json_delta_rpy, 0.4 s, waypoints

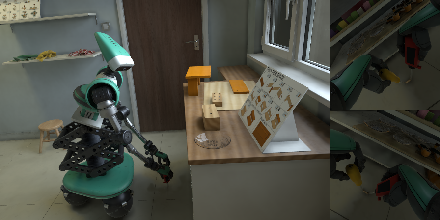R 472 -39 156, 6 31 -95, 100 -9 4, 32, tips -2 21 122, 23 65 124, 7 71 125, -12 76 122, -27 68 109. L 475 62 165, 10 -18 -98, -93 33 -16, 16, tips 15 -30 124, 24 -64 126, 5 -58 124, -10 -43 56, -22 -42 50. Base. Camera 387 -1602 1291, 7 93 -36, 99 -11 -9

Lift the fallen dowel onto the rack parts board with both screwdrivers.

{"right": {"position": {"x": 0.1, "y": 0.1, "z": 0.2}, "grip": 0.18, "thumb": {"thumb_x": 20.3, "thumb_y": 49.2, "thumb_z": -20.2}, "index": {"index_x": -3.1, "index_y": -24.1, "index_z": -10.8}, "middle": {"middle_x": -1.7, "middle_y": -16.7, "middle_z": -5.9}, "ring": {"ring_x": 0.9, "ring_y": -7.0, "ring_z": -1.0}, "little": {"little_x": 0.1, "little_y": 0.4, "little_z": 0.0}}, "left": {"position": {"x": -0.1, "y": -0.1, "z": 0.0}, "rotation": {"roll": -0.3, "pitch": 0.0, "yaw": 0.0}, "grip": 0.01, "thumb": {"thumb_x": 5.7, "thumb_y": -42.8, "thumb_z": -22.9}, "index": {"index_x": -5.3, "index_y": 34.2, "index_z": -18.6}, "middle": {"middle_x": 0.4, "middle_y": 14.3, "middle_z": -7.7}, "ring": {"ring_x": -0.2, "ring_y": -0.3, "ring_z": -0.1}, "little": {"little_x": 0.5, "little_y": 0.4, "little_z": 0.5}}, "base": {"forward": -25.3, "left": -82.9, "turn_left": -0.9}}
